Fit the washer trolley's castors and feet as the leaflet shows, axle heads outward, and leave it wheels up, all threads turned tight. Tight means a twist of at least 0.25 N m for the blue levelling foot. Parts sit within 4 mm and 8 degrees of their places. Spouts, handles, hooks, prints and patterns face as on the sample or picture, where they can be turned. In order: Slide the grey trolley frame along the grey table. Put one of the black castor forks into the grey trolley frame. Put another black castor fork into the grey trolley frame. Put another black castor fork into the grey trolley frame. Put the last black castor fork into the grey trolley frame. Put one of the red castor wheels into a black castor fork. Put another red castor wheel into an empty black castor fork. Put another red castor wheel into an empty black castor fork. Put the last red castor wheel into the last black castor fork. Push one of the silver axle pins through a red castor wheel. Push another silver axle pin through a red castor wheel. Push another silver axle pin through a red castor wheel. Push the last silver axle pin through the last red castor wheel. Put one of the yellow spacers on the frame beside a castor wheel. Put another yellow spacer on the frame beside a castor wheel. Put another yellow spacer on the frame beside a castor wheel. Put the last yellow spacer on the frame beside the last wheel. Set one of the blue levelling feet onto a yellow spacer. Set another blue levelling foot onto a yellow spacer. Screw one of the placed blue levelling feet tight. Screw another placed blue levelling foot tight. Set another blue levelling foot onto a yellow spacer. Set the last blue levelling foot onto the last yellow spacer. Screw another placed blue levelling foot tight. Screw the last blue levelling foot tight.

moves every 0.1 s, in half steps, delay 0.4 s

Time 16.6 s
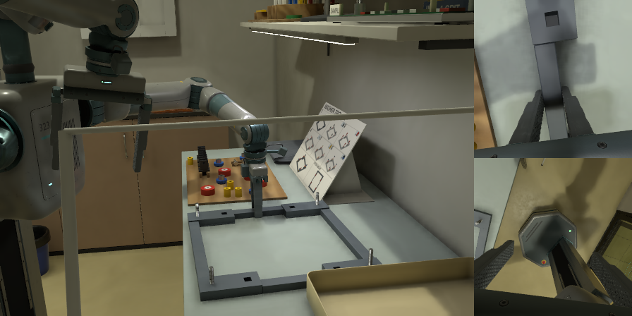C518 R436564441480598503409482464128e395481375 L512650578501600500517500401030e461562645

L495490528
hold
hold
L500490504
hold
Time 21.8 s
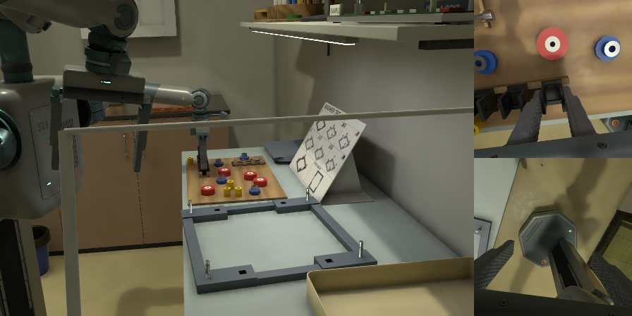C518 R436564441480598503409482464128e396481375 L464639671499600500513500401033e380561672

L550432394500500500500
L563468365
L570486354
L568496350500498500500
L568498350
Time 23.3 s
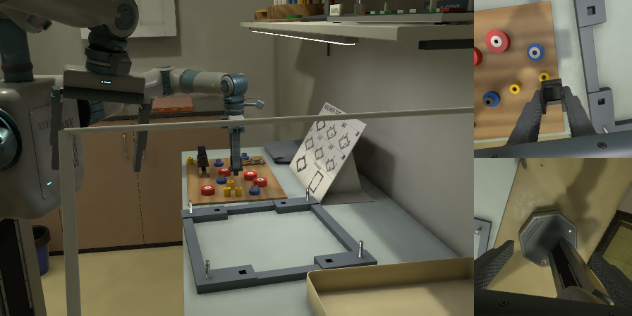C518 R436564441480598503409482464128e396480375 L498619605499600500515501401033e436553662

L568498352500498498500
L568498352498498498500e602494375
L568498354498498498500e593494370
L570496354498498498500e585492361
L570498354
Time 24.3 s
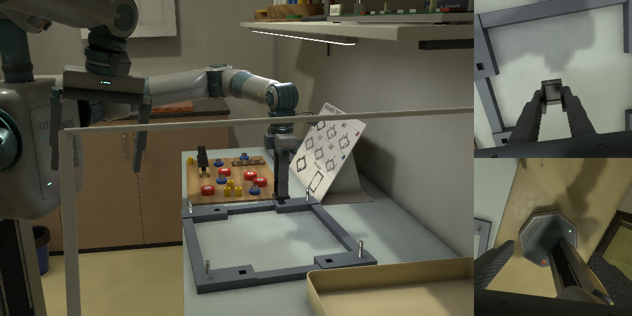C518 R436564440480598503409482464128e395480375 L530619541499600500518500402033e485549613

L562526375498498496500
L550550398
L532564437
L517558471
L506538497
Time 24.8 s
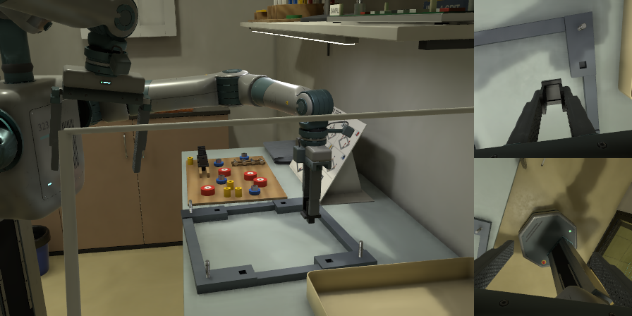C518 R436564440480598503409482464128e395480375 L544619512499600500519501402033e496550578

hold
hold
hold
hold
hold
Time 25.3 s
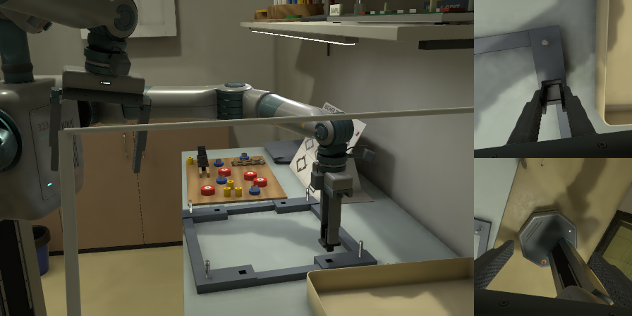C518 R436564440480598504409483463128e395480375 L553630494500600500520500402033e497556559

hold
L499498506
L499498508
hold
L498498504
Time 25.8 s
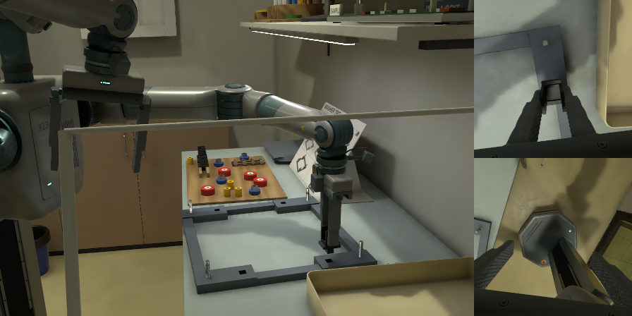C518 R436564440480598504409483464128e395480375 L553631494500600500520500402033e497557559

hold
hold
L498510500
L498522500500498500500
L498530500
L498528502
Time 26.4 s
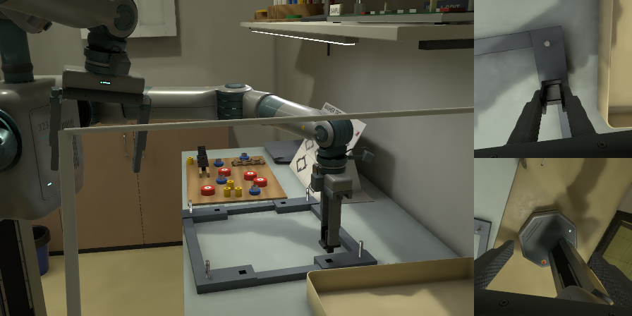C518 R436564440480598504409483463128e395480375 L553631495500600500520500402033e497557560

L498524502
L498518504
hold
hold
hold
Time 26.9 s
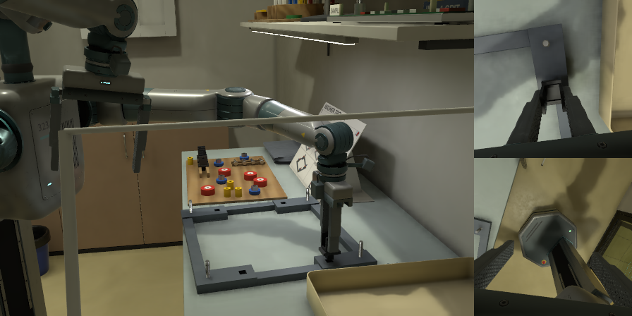C518 R436564440480598504409483463128e395480375 L553636495500600500521500402033e497559559

L498510504
L498520504
L498530504
L498532504
L498532504
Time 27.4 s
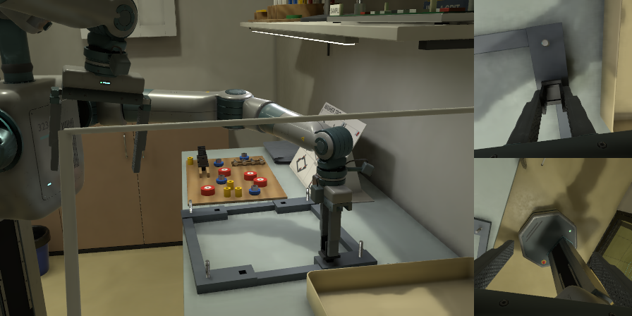C518 R436564440480598504409483464128e395480375 L553638495500600500521500402033e497561559

L498536504
L498538504
hold
hold
L498528504
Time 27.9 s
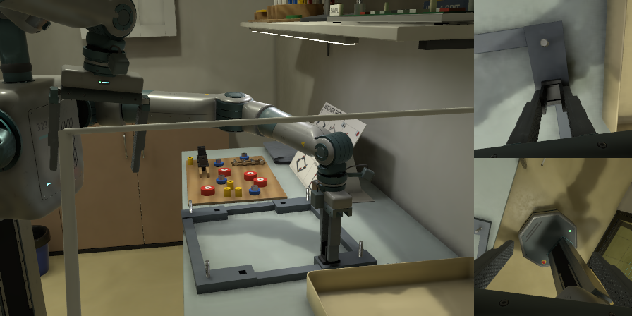C518 R435564440480598504409483464128e395480375 L553641494500600500521500402033e496563558

L497516506
L497504506
L497496506
L498494504
hold
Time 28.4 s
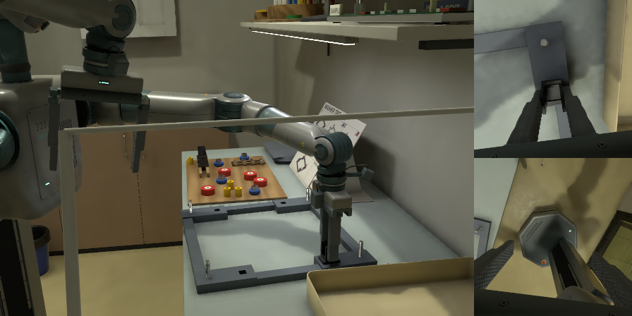C518 R435564440480598504409483463128e396480375 L553641494500600500521500402033e496563557

hold
hold
hold
L498494504500500500512
hold
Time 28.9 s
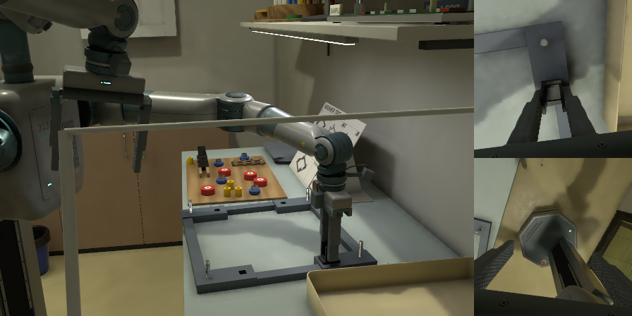C518 R436564440480598504409482464128e395480375 L553641494500600500521500402033e496563558

hold
hold
L498496502
L498476502
L498450504
L493416513
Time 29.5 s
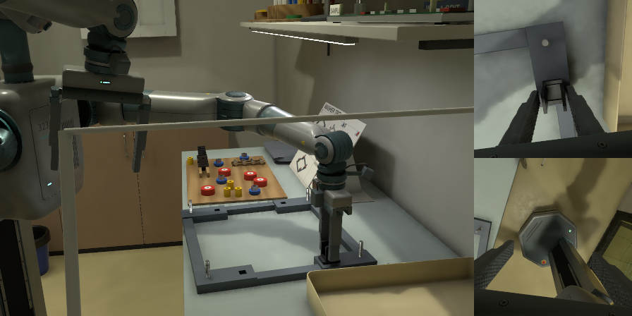C518 R436564440480598504409483463128e395480375 L553640495500600500521500402045e497562558

L485396533
L465410571
L450440608500502500500
L437474637
L432490648e475488660
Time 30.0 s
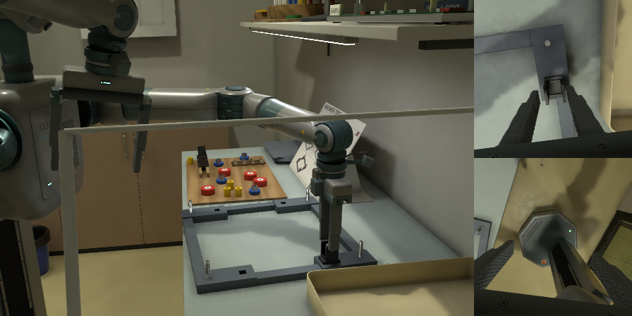C518 R436564440480598504409482463128e395480375 L552631496500600500521500402045e497559560

L430498650500502502500e463494659
L430500648e453496652
L430500646e446498642
L430500646502502502500
L430500648
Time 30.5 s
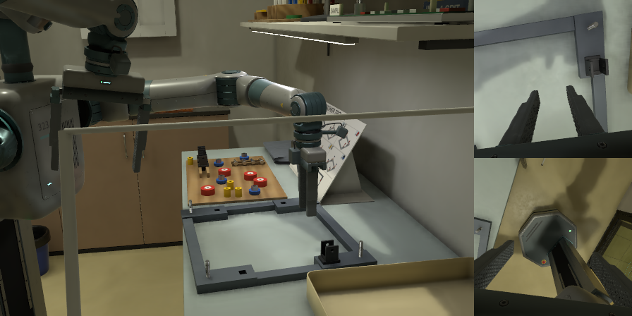C518 R436564440480598504409482463128e395480375 L541621520501600500520500402045e494551588

L430500648
L430500648500502502500
L430500648
L430500646
L430500646502502502500e392504602
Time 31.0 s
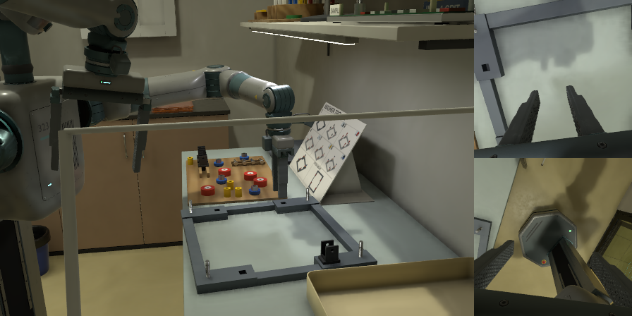C518 R436564440480598504409483464128e395481375 L526621551501600500519500402045e482550620

L430500644
L432498644502502502500
L432498644
L432498644500502502500
L430498644
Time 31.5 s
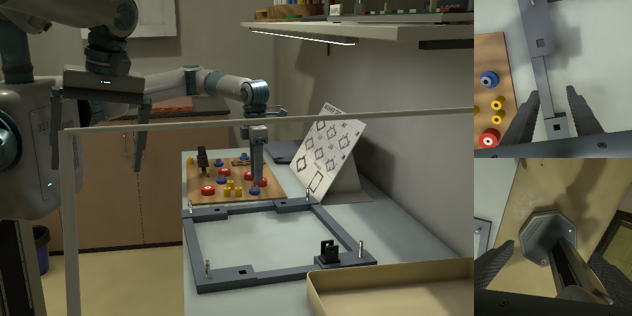C518 R436564440480598504409482464128e395481375 L511621583501600500517500401045e459552647

L430498644502502500500
L430498644502502500500
L432498642
L432498642
L432496642500502500500
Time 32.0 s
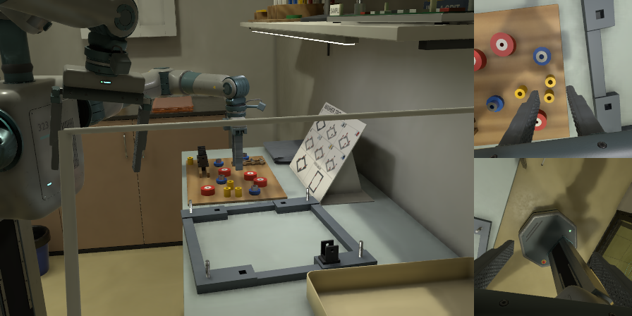C518 R436564441480598504409482464128e395481375 L498621612500600499516499401045e431554664

Re502500498 L432496644e394516512
L430498644502502500500e403518507
L430498644502502500500e411518504
L432498640e422508501
Re500498504 L435498634e438508498
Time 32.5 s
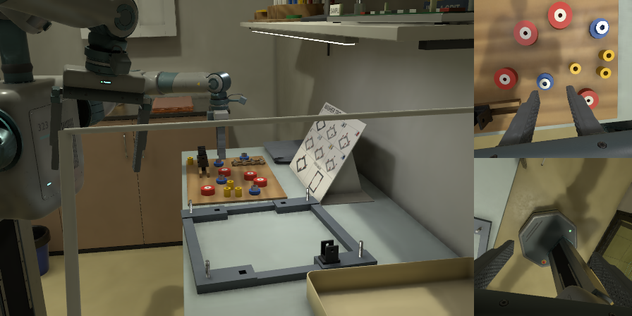C518 R436564441480598504409482464128e396481375 L483621643500600499515499401045e403557672

L443502619e452504497
L458514586e468508497
L475528552e484504498
L488524521502502500500
hold
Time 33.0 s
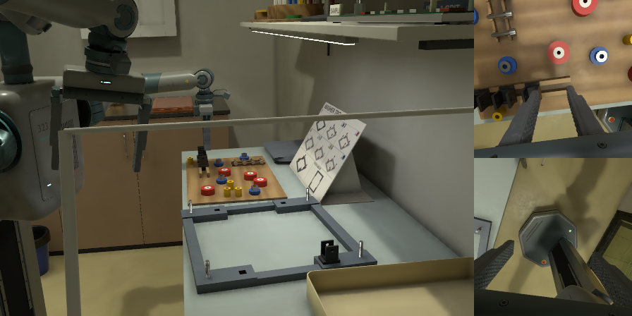C518 R436564441480598504409482464128e395481375 L468621674500600499513499401045e383560672

hold
hold
hold
hold
L500498496
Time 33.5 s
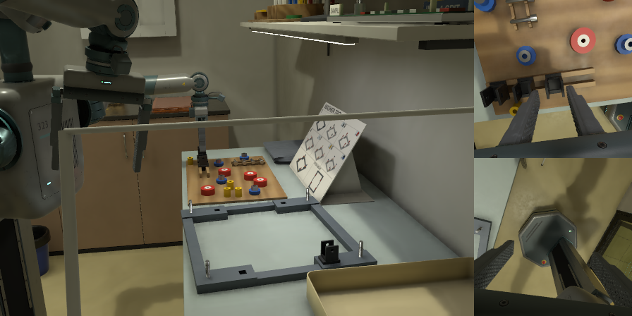C518 R436564441480598503409482464128e396480375 L462626686500600500513500401045e379561672

L499496494
hold
hold
hold
hold
L498516498
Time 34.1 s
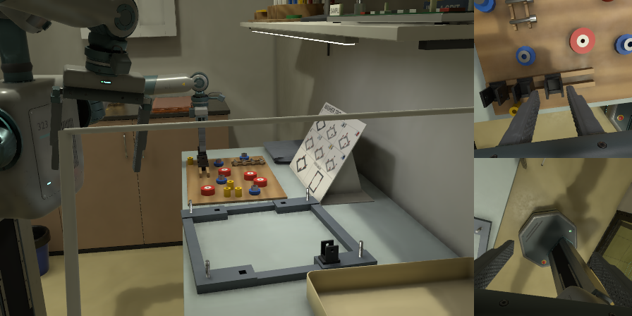C518 R436564441480598503409482464128e396480375 L463625686500600500512500401045e379561672

L498534498
L496552498
L498556498
L498554498
L498544498
L498526500
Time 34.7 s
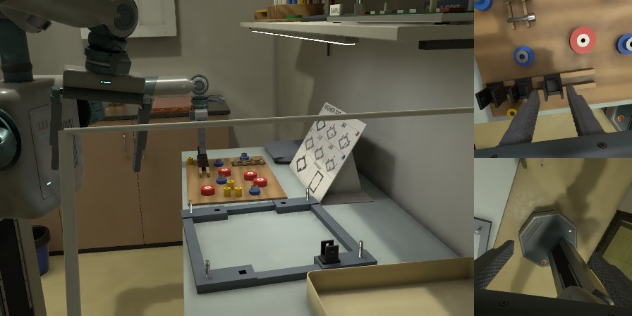C518 R436564441480598503409482464128e396480375 L462629686500600500513500401045e379560672

L498510500500500500460e502506500
L498500500500500500460
L496498498500500500460
hold
L498494498
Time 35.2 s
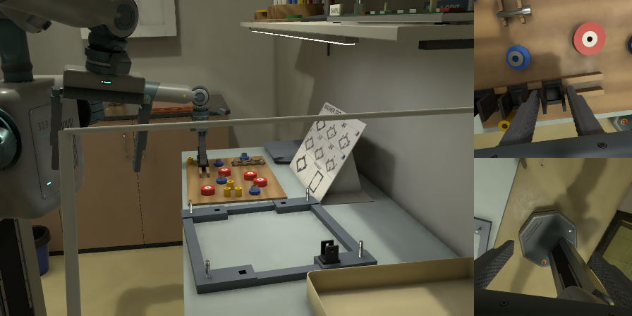C518 R436564441480598503409482464128e396480375 L462639686500600500513500401045e379560672

L498474498
L498448496
L501414488
L503394470e502496500
L511402431e508498501
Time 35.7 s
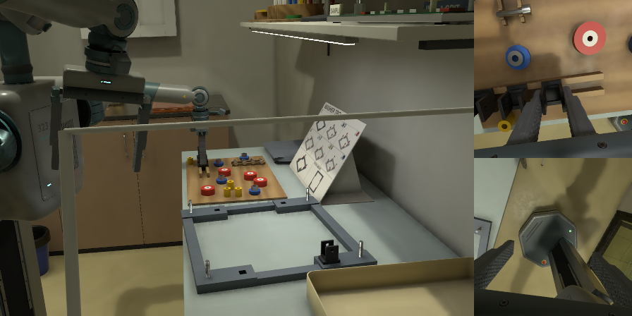C518 R436564441480598503409482464128e395481375 L462639686500600500513500401033e379561672

L517430389500498500500e518500502
L524464358e530496503
L525484346e544496502
L525494340e558496501
L525498340498498500500
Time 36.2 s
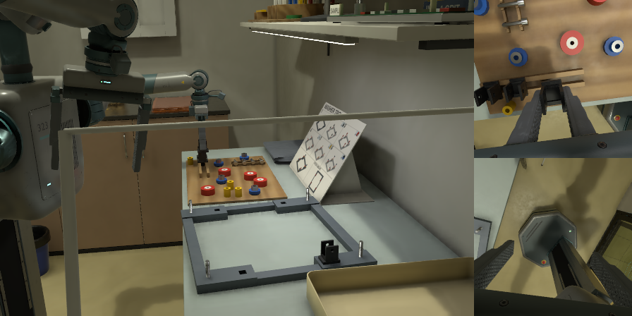C518 R436564441480598503409482464128e395481375 L464621679500600500513500401033e379560672

L525500338
L525500338498498500500
L525500338
L525500338498498500500
L525500340
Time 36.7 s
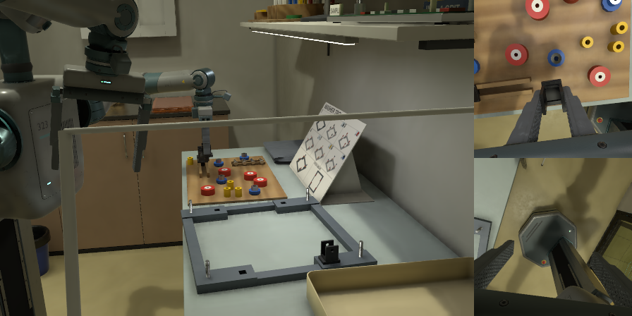C518 R436564441480598503409482464128e396480375 L470618646500600501514501401033e388559672

L525498340498498500500
L525498340
L525498338498498500500e657480436
L525498340e658476423
L525498342498498500500e655474408
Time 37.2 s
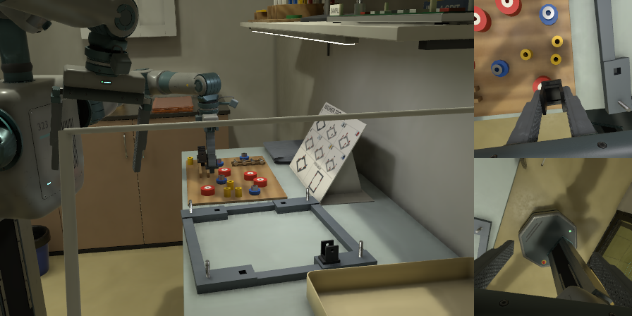C518 R436564441480598503409482464128e396480375 L476619612500600501515501401033e412555670

L525498342
L525498342498498500500
L525498342
L525498342498498500500
L525498342e614490356
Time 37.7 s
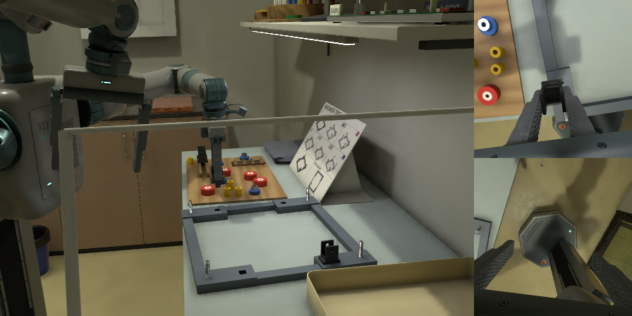C518 R436564440480598503409482464128e395480375 L483619577500600501517501401033e446551657

L523498341498498500500e600488353
L525498342e589490348
L525498344e575496348
L525496344498498498500e563496347
L525498344
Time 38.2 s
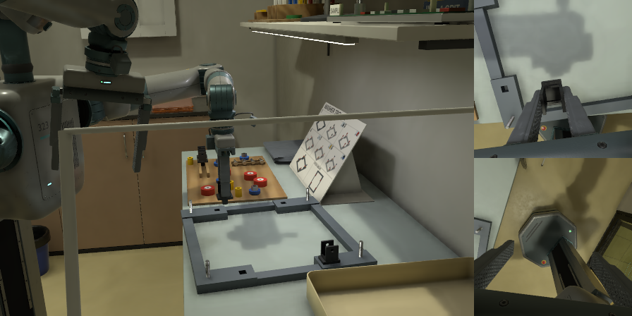C518 R436564440480598503409482463128e395480375 L489619543499600501518501402033e475549630

L525498344498498498500
L526504348
L523528368
L518550393
L512562435
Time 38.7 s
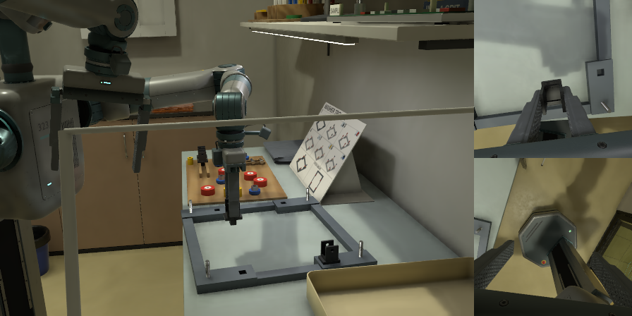C518 R436564440480598503409482464128e395480375 L495618508499600501519501402033e492547596

L507558471
L503538494
hold
hold
hold
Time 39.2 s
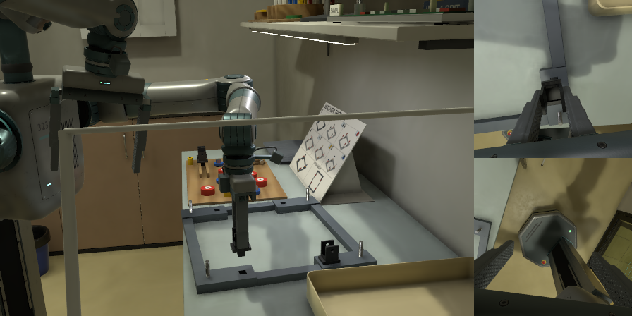C518 R436564440480598504409483463128e395480375 L499625484499600501520501402033e497552569

hold
hold
L499498506500498500500
L499500508
hold
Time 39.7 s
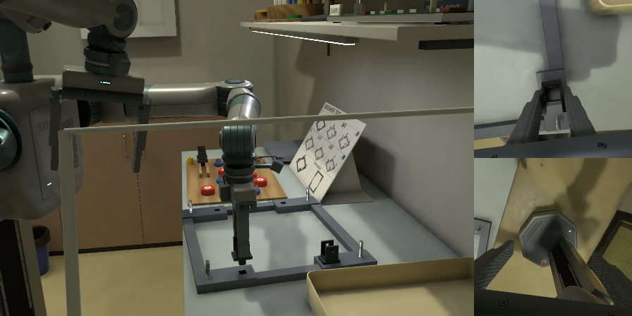C518 R436564440480598504409483463128e395480375 L500630483500600500520500402033e497555568

hold
hold
L500510502
L500520502500500502500
L500530502
L498528502
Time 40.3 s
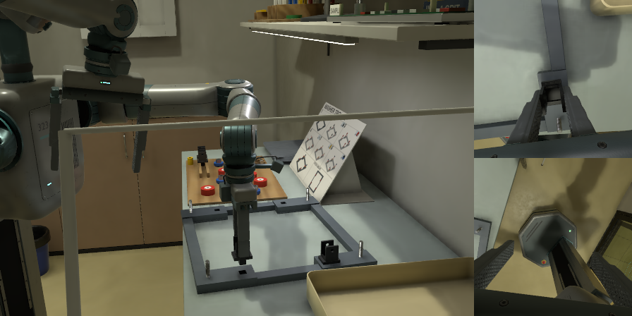C518 R436564440480598504409483463128e395480375 L500631484500600500520500402033e497555568

L498524502
L498516502
L498510502
hold
hold
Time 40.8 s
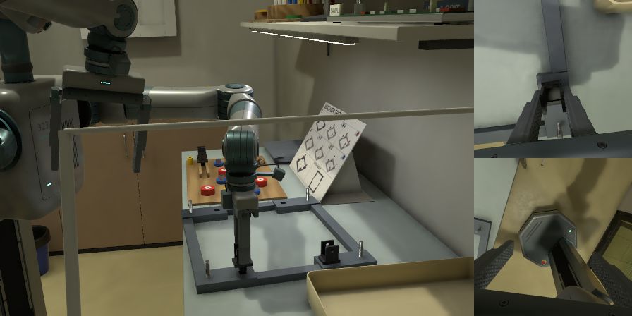C518 R436564440480598504409483463128e395480375 L500636484499600500521500402033e497558568

hold
L498508502
L498518502
L498528502
L498532504
L498532504e498518496
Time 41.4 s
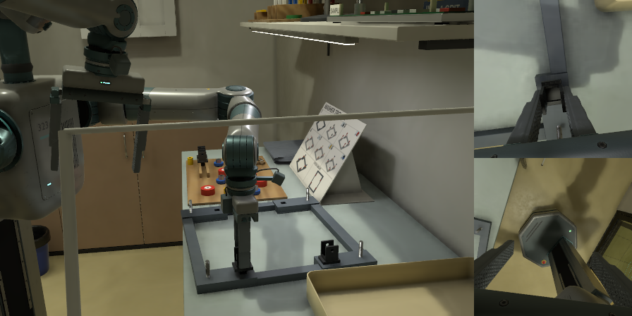C518 R436564440480598504409483463128e395480375 L500638484499600500520500402033e497560568

L498538504e498520496
L498540504e498522496
Le498524500
Re500508502 L498540504500500502500
hold
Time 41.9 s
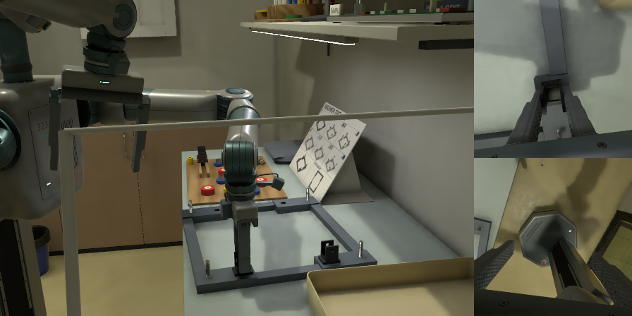C518 R436564440480598504409483463128e395480375 L500641484500600500520500402033e497562568

hold
hold
L498528504
L498516504
L498506504e500498500
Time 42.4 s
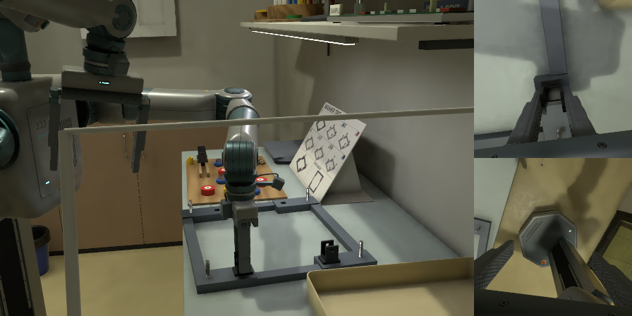C518 R435564440480598504409483463128e396480375 L500641484499600500520500402033e497562568

L498496504e500492500
L498494504e500494498
Le500498498
hold
hold
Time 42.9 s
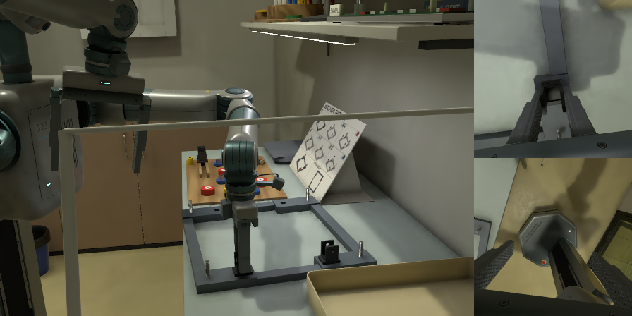C518 R436564440480598504409482464128e396480375 L500641484499600500520500402033e497562568

hold
L498494504500500502512
hold
L498492502
L500478502
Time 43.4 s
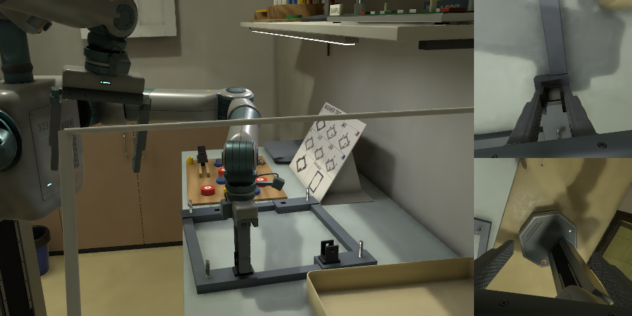C518 R436564440480598504409483464128e395480375 L500641484499600500520500402033e497561568

L500454502
L497420514
L491400531
L487410573
L479440615500502500500
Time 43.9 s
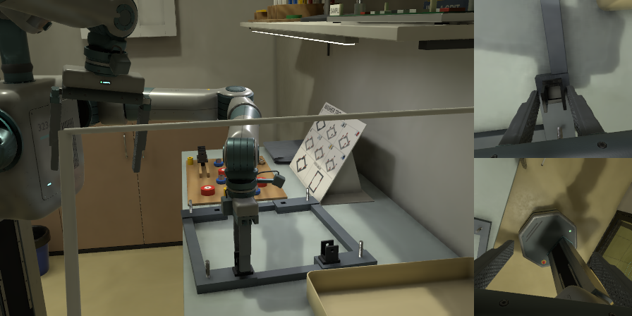C518 R436564440480598504409483463128e395480375 L500639484499600500521500402045e497560568

L474472644
L473488654e468490648
L473498656502502500500e458492651
L471500656
L471500658
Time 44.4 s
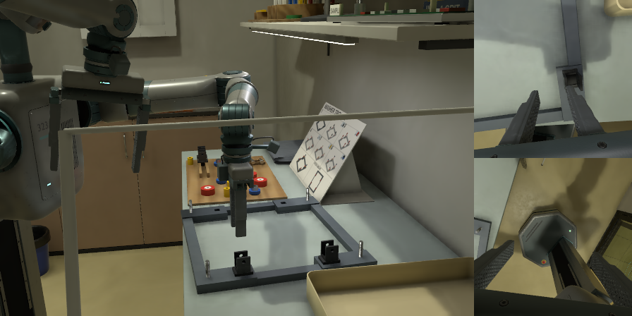C518 R436564440480598504409483463128e395480375 L498622494499600499520500402045e496550579

L471498658
L471500658502502502500
L471502656e405508638
L471500654e393506633
L471500654500502500500e379508627
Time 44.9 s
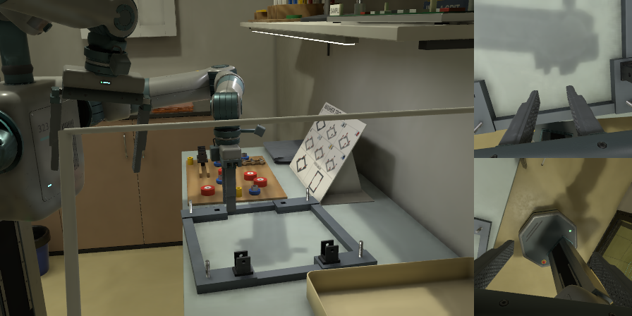C518 R436564440480598504409483464128e395481375 L492621530500600499519499402045e486549612

L471500654e368510620
L471498656
L471498654502502500500
L471498654
L471498654
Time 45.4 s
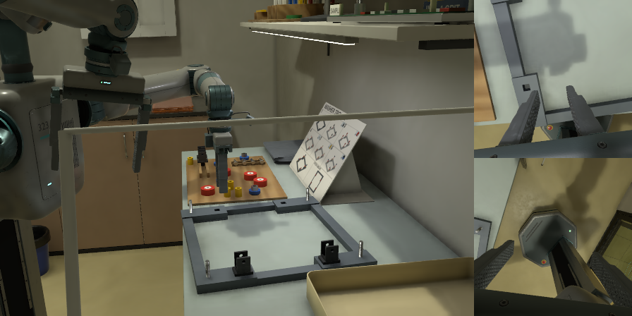C518 R436564440480598504409482464128e395480375 L486621564499600499517499402045e463551643

L471498654
L471498654502502500500
L472498652
L472498652
L472498652502502498500
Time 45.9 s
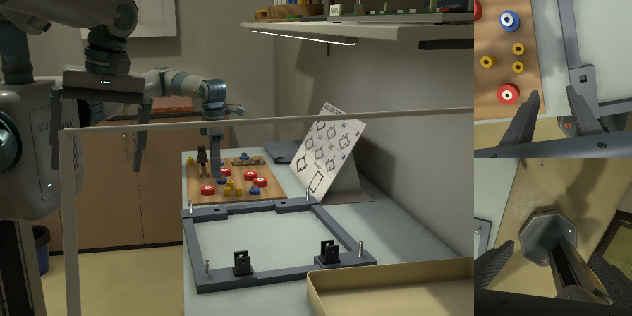C518 R436564441480598504409483464128e395481375 L480621595499600499516499401045e431554664

L471498654
Re502498500 L471498654e409512505
L471498654502502500500e428510501
L474498652e436512500
L472498652e448504499
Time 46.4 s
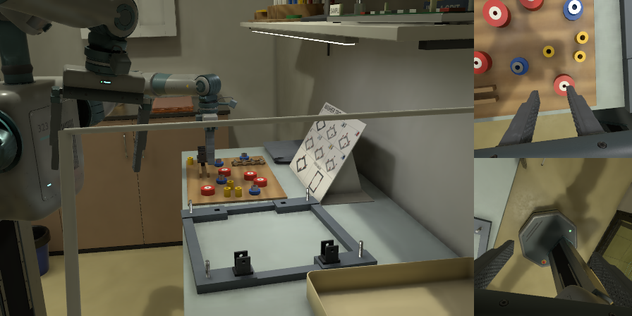C518 R436564441480598504409482464128e395481375 L473621632499600499515499401045e401557672

L472498652e460504498
L474496652502502498500e474506498
L474496652e486506499
L476498642504502498500
L478504626504502500500
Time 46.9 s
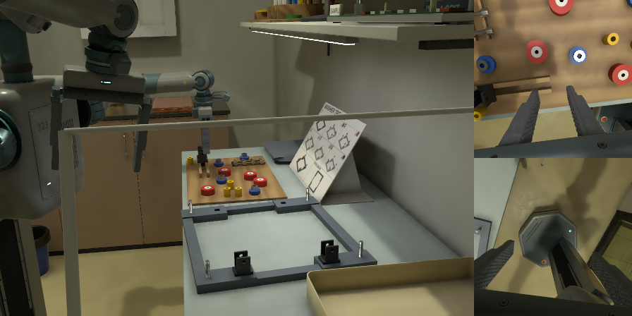C518 R436564441480598503409482464128e396480375 L467621666499600499514499401045e384559672

L485516591
L491526553
L498522522
L499510506
hold
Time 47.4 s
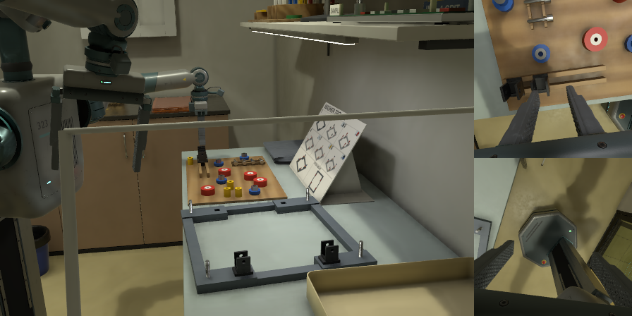C518 R436564441480598503409482464128e396480375 L461622697500600499513499401045e380560672

hold
hold
hold
L498498496
L499496494
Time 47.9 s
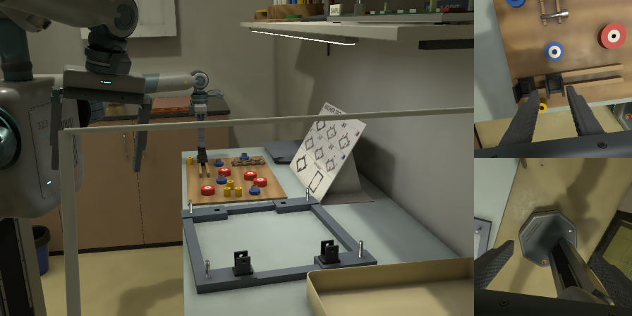C518 R436564441480598503409482464128e396480375 L461626701500600500512500401045e381559672

hold
hold
hold
L496514498
L496532496
L496552496e502508500
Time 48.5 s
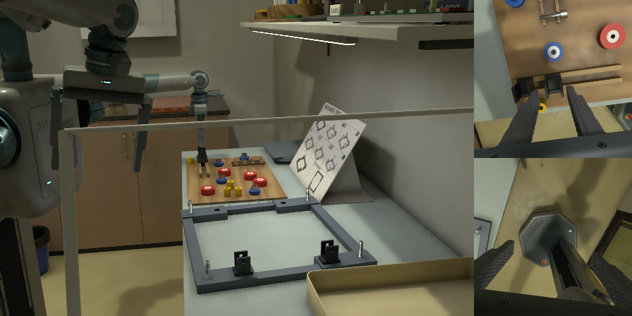C518 R436564441480598503409482464128e396480375 L461625701500600500513500401045e381559672

L498558498e504508500
L498554498e506508501
L498542498e506504501
L498524498e504502500
L498510498500500498460e502504500
L498502500500500498460
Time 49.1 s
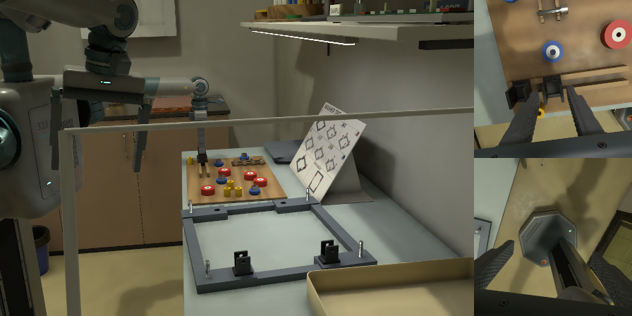C518 R436564441480598503409482464128e396480375 L460632701499600500513500401045e381560672

L498498500500500500460
L498498500500500500490
L498494498500500500490
L498476498500500500490
L498450496
